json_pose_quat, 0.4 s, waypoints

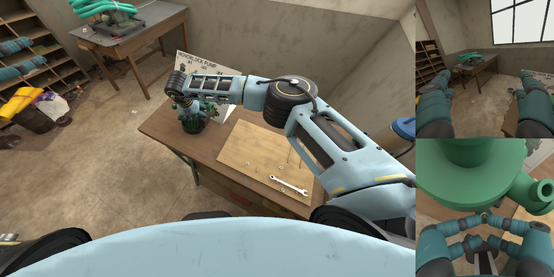R 551 25 191, 26 -16 -95, -8 -99 15, 6, tips 19 -12 109, 19 11 108, -19 11 109, -19 -12 109. L 476 426 528, 100 4 -7, 3 -99 -14, 112, tips 19 66 131, 19 -66 131, -19 -66 131, -19 66 131. Base. Camera 122 -3 676, 53 -4 -84, -8 -100 0
{"right": {"position": [0.551, 0.025, 0.191], "rotation": [0.078, 0.988, -0.028, 0.134], "gripper": 0.006, "thumb": [0.019, -0.012, 0.109], "index": [0.019, 0.011, 0.108], "middle": [-0.019, 0.011, 0.109], "ring": [-0.019, -0.012, 0.109]}, "left": {"position": [0.476, 0.426, 0.528], "rotation": [0.062, -0.731, 0.036, -0.679], "gripper": 0.112, "thumb": [0.019, 0.066, 0.131], "index": [0.019, -0.066, 0.131], "middle": [-0.019, -0.066, 0.131], "ring": [-0.019, 0.066, 0.131]}, "base": [0.000, 0.000, 0.000]}

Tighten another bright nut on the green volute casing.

{"right": {"position": [0.555, 0.013, 0.193], "rotation": [0.121, 0.928, 0.339, 0.094], "gripper": 0.009, "thumb": [0.019, -0.012, 0.110], "index": [0.019, 0.013, 0.109], "middle": [-0.019, 0.012, 0.110]}, "left": {"position": [0.477, 0.425, 0.528]}, "base": [0.000, 0.000, 0.001]}
